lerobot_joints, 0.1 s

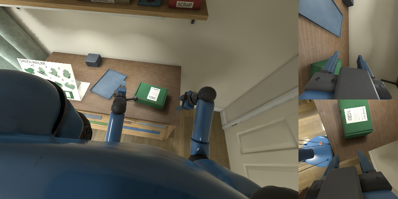R joints -13 9 118 22 -111 -68, 470 -48 193, 14 39 -91, 99 0 16, 60. L joints 13 -24 129 -17 -39 91, 465 345 201, 84 38 -38, 45 -12 88, 60. Torso joints 765. Base. Camera 92 21 833, 46 17 -87, 33 -94 0
{"right_j1.pos": -12.8, "right_j2.pos": 8.5, "right_j3.pos": 118.2, "right_j4.pos": 22.1, "right_j5.pos": -111.2, "right_j6.pos": -68.1, "right_grip.pos": 64, "left_j1.pos": 12.7, "left_j2.pos": -24.1, "left_j3.pos": 128.6, "left_j4.pos": -17.4, "left_j5.pos": -38.8, "left_j6.pos": 91.3, "left_grip.pos": 64, "t1.pos": 764.9, "forward.pos": 0.0, "left.pos": 0.0, "turn_left.pos": 0.0}

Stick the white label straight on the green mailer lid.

{"right_j1.pos": -12.4, "right_j2.pos": 8.4, "right_j3.pos": 118.5, "right_j4.pos": 22.4, "right_j5.pos": -111.3, "right_j6.pos": -68.4, "right_grip.pos": 64, "left_j1.pos": 12.8, "left_j2.pos": -24.1, "left_j3.pos": 128.6, "left_j4.pos": -17.4, "left_j5.pos": -38.8, "left_j6.pos": 91.3, "left_grip.pos": 64, "t1.pos": 764.9, "forward.pos": 0.1, "left.pos": 0.1, "turn_left.pos": 0.0}
